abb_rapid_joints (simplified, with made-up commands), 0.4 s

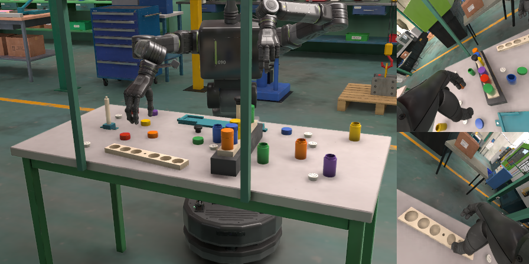R joints 102 24 -91 47 64 -71 53, 737 -275 154, 0 0 -100, 90 -44 0, 69, tips 15 6 124, 24 89 126, 6 90 125, -10 40 66, -21 39 59. L joints 125 40 -94 107 81 -83 68, 514 133 271, 0 0 -100, -100 -1 0, 56, tips 15 -11 124, 24 -82 126, 6 -83 125, -10 -40 66, -22 -39 60. Torso joints 219. Base. Camera 2219 76 632, -94 -10 -34, -10 99 -3
T_ROB_R: MoveAbsJ [102.3,24.3,-90.7,46.7,64.1,-70.7,52.7], v10, fine, tool0;
T_ROB_R: g_MoveTo 68.5;
T_ROB_R: Set_thumb [15.3,5.8,124.4];
T_ROB_R: Set_index [23.8,89.0,125.6];
T_ROB_R: Set_middle [6.0,89.6,125.3];
T_ROB_R: Set_ring [-10.2,40.1,65.9];
T_ROB_R: Set_little [-21.1,39.4,59.5];
T_ROB_L: MoveAbsJ [125.0,39.7,-93.7,106.6,80.7,-83.3,68.1], v10, fine, tool0;
T_ROB_L: g_MoveTo 56.1;
T_ROB_L: Set_thumb [15.3,-11.3,124.4];
T_ROB_L: Set_index [23.8,-82.0,125.6];
T_ROB_L: Set_middle [5.8,-82.8,125.4];
T_ROB_L: Set_ring [-9.7,-40.4,66.2];
T_ROB_L: Set_little [-21.7,-39.3,59.5];
Set_torso [218.6];
Set_base [0.0,0.0,0.0];

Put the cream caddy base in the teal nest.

T_ROB_R: MoveAbsJ [97.6,25.1,-93.4,48.3,62.5,-65.4,56.7], v150, fine, tool0;
T_ROB_R: g_MoveTo 69.8;
T_ROB_R: Set_thumb [15.3,4.4,124.3];
T_ROB_R: Set_index [23.8,90.0,125.6];
T_ROB_R: Set_middle [6.0,88.2,125.3];
T_ROB_R: Set_ring [-9.9,40.0,66.9];
T_ROB_R: Set_little [-20.8,39.5,59.5];
T_ROB_L: MoveAbsJ [120.5,54.9,-94.8,109.7,77.1,-78.5,57.3], v300, fine, tool0;
T_ROB_L: g_MoveTo 54.0;
T_ROB_L: Set_thumb [15.3,-12.3,124.4];
T_ROB_L: Set_index [23.8,-81.0,125.6];
T_ROB_L: Set_middle [5.8,-81.8,125.3];
T_ROB_L: Set_ring [-9.7,-40.4,66.7];
T_ROB_L: Set_little [-20.7,-39.3,59.5];
